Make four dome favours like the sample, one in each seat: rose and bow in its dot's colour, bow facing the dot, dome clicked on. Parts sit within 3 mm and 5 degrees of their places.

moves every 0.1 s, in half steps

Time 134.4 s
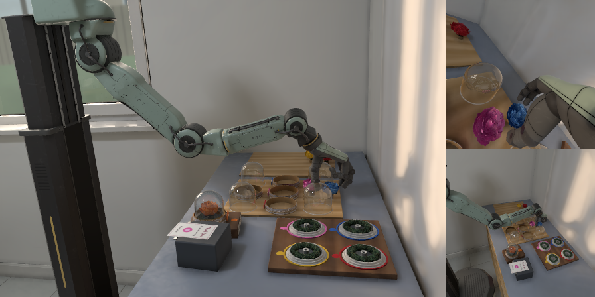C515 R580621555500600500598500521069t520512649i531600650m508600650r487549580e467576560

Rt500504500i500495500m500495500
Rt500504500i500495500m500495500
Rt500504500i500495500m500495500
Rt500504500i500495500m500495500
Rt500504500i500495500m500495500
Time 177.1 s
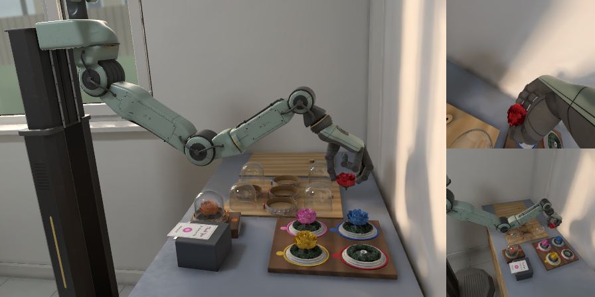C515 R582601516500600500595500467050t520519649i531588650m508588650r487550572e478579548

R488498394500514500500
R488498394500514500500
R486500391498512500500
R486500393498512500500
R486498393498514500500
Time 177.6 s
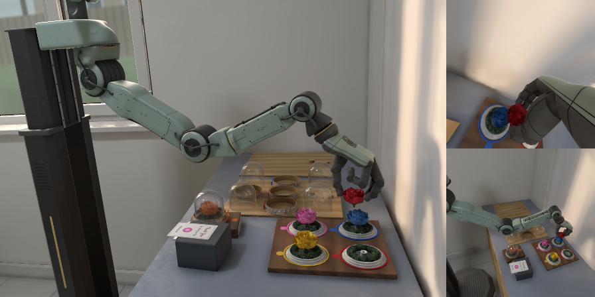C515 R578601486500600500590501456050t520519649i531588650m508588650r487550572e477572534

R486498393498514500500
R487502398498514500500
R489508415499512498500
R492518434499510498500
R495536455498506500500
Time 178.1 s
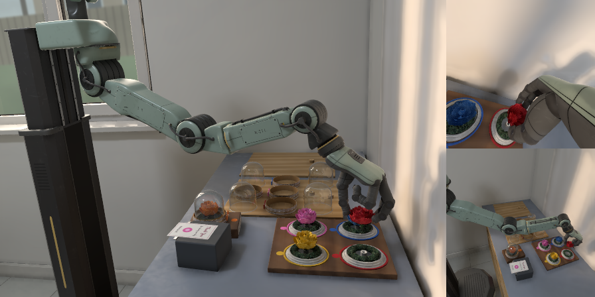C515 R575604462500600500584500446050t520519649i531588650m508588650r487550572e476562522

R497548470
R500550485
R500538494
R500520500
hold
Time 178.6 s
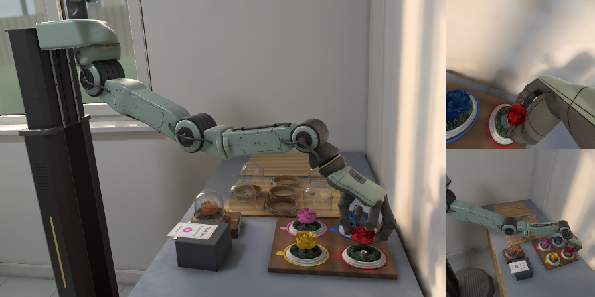C515 R575614459500600500584500446050t520519649i531588650m508588650r487550572e476561520

hold
hold
R500508500
R500514500
R502516500
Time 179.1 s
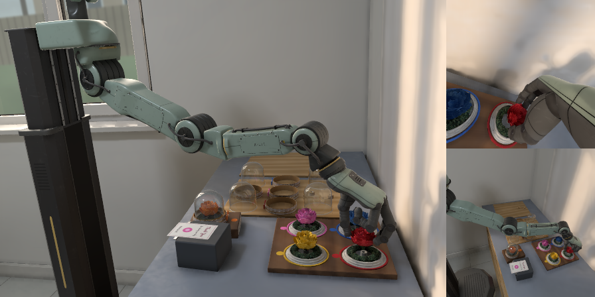C515 R575616459500600500584500446050t520519649i531588650m508588650r487550572e476561520

R502516500
R500514500
R500512500
R500508500
hold
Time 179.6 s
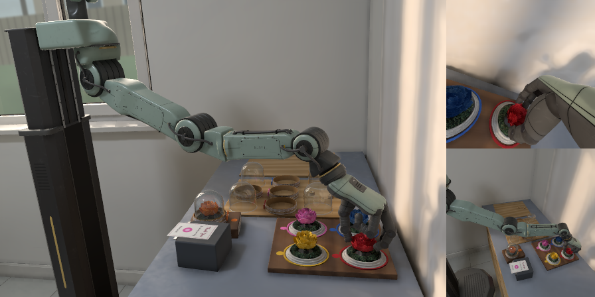C515 R575619459500600500584500446050t520519649i531588650m508588650r487550572e476561520

hold
Rt501505500m500497500
Rt501502500i500499500m500499500
Rt499500500i500501500m500501500
Rt499500500
Rt500499500i500501500m500501500
Rt500499500i500501500m500501500
Rt500498500i500502500m500502500
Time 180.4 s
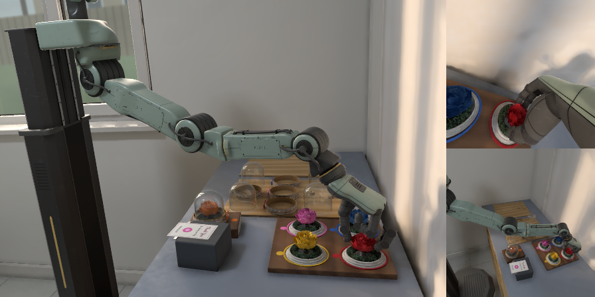C515 R575619459500600500584500446053t520517649i531589650m508589650r487550572e476561520

Rt500495500i500506500m500506500r500500501
Rt500492500i500510500m500510500r500499504
Ri500510500m500510500r500499506
Rt500497500r500499506
Rr500499504
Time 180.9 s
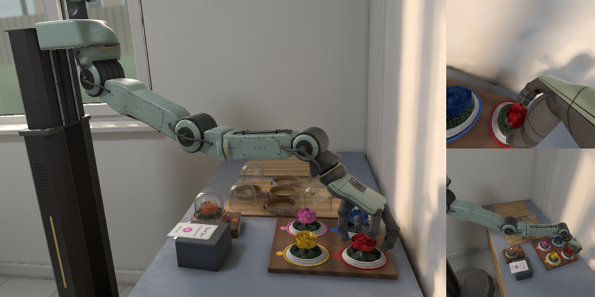C515 R575619459500600500584500446072t519510649i531601650m508601650r487549577e476561520

Rt500501500
R500492500
R500482502
R497468512
R496460526
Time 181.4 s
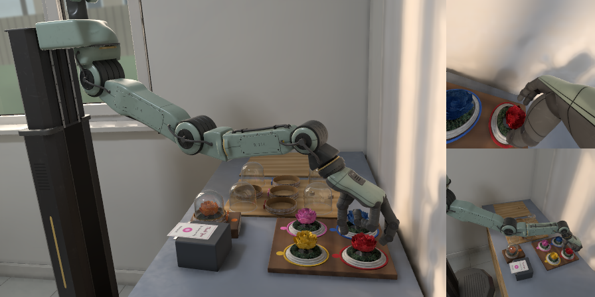C515 R575614461500600500584500446072t519510649i531601650m508602650r487548579e475562521

R493460544
R493468560
R491476568
R492478566
R492482556
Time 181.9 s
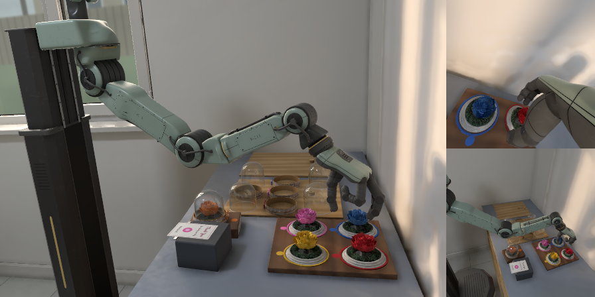C515 R572606475501600499584499446072t519510649i531601650m508602650r487548579e473575530

R494486540
R496492524
R499496510
hold
R500500500502500500500
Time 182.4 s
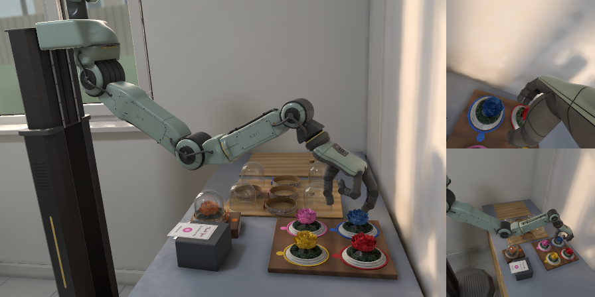C515 R572604481500600500584500446072t519510649i531601650m508602650r487548579e473577533

R500500500
hold
Ri500501500
Rt500495500i499506501m499503500r500499505
Rt500487501i498514501m499511501r499501527
Rt500480499i497520499m498519500r497530558
Rt500482498i497513499m498520499r496560558
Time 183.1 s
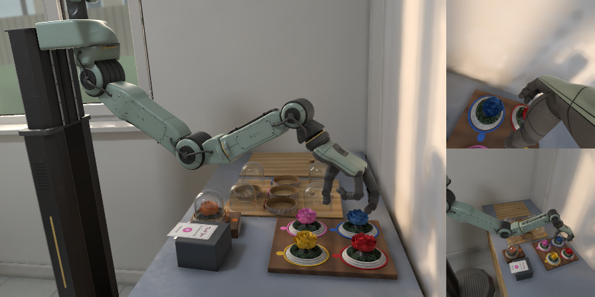C515 R572604481500600500584500446098t519497650i529617651m507613651r486551612e473577532

Ri498509498m498513499r498574534
Rr500542510
Rr501519498
Rr500509498
R499500506t500503501i500497501m500497500r500502498
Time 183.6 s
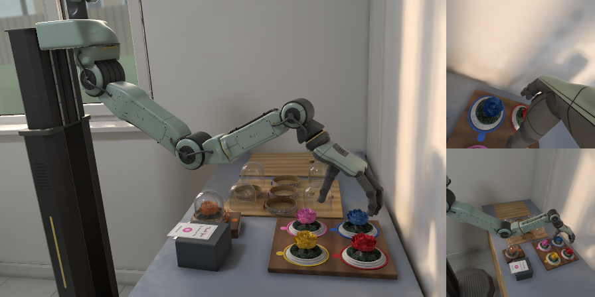C515 R572604481500600500584500446115t519487647i527625649m505625650r484622646e473577532

R498500518t500505501i500495501m500495500r500497500
R495502536r500495500
R494502558t500504501i500496500m500496500
R489502576t500504501i500501500m500499500
R488504588t500501500i500501500
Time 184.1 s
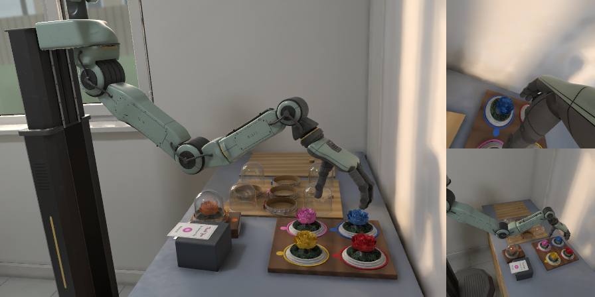C515 R570604491501600500584500446108t519493649i527618650m505620650r484619645e471584539

R487504592t500501500i500499500m500499500
R486502596t500503501i500496500
R486502596t500504501
R488504596t500499500i500501500
R489504592t500499500i500501500
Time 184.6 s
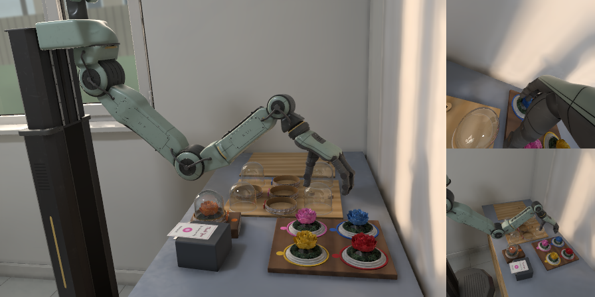C515 R566605520501600500584499446102t519497650i527617650m505619650r484619645e468593553

R490504582t500501500i500499500m500498500
R492502566
R492502548
R495500528t500497499i500502500m500501500
hold
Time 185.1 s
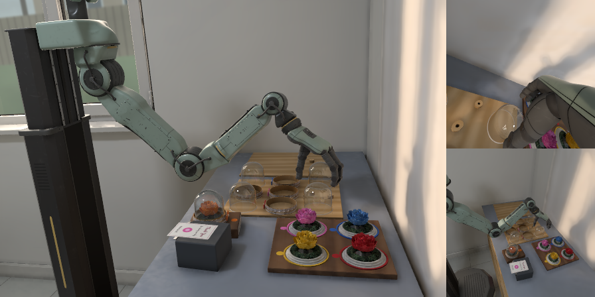C515 R564606536500600500584500446101t519497650i527617650m506617650r484619645e466596561

hold
hold
R500500500
hold
R501510502
